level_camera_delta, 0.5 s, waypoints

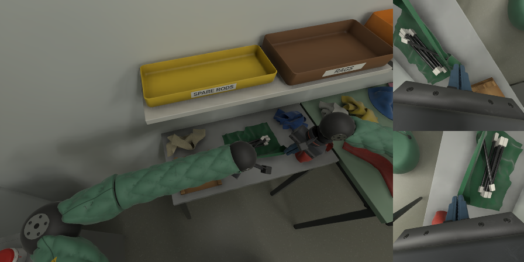R 351 681 318, -31 95 5, -67 -26 70, 2. L 151 688 266, 18 95 24, -58 30 -76, 2. Base. Camera 748, -2 85 52, 100 3 0

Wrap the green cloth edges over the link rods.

R504511483504472489502 L500510490500536513498 B500500500
